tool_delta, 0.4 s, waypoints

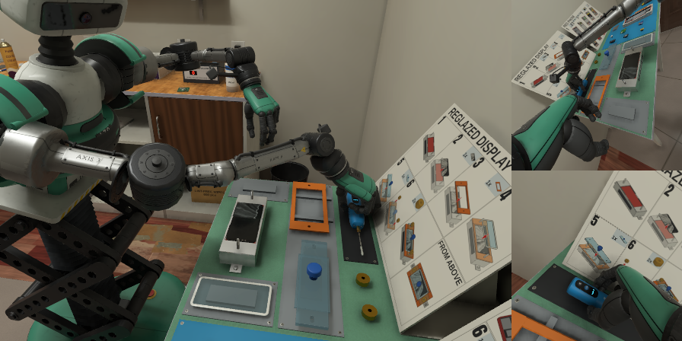R 247 496 663, 6 99 14, 99 -4 -16, 26, tips 15 27 124, 23 68 125, 6 69 125, -10 34 85, -20 35 80. L 11 391 848, 1 100 -1, -59 1 81, 42, tips 15 -18 124, 24 -75 125, 6 -76 125, -10 -40 66, -21 -39 60. Base. Camera 513, 0 51 86, 100 -1 0

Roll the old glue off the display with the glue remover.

R502501485500501500485t502525491i499487497m500487495r499505506l501500501 L500500500499500499501t500500500i501499500m500500500r500500500l501501500 B500500500
